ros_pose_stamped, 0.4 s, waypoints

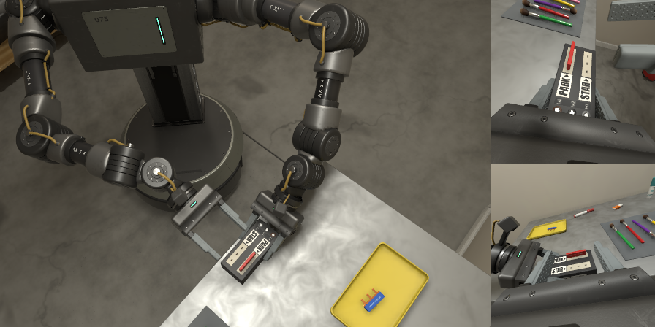R 712 225 106, 68 68 -28, 71 -71 0, 76. L 701 284 20, 57 -56 -60, -71 -71 0, 65. Camera 1009 271 1026, -46 0 -89, 7 100 -3
right_pose: {position: {x: 0.7120, y: 0.2249, z: 0.1064}, orientation: {x: -0.739, y: -0.305, z: -0.555, w: 0.231}}
right_gripper: {position: 0.0760}
left_pose: {position: {x: 0.7015, y: 0.2844, z: 0.0200}, orientation: {x: 0.828, y: -0.342, z: 0.412, w: 0.169}}
left_gripper: {position: 0.0648}

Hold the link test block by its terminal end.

right_pose: {position: {x: 0.7399, y: 0.2535, z: 0.0648}, orientation: {x: -0.739, y: -0.305, z: -0.555, w: 0.230}}
left_pose: {position: {x: 0.7010, y: 0.2845, z: 0.0208}, orientation: {x: 0.828, y: -0.342, z: 0.412, w: 0.169}}
left_gripper: {position: 0.0548}
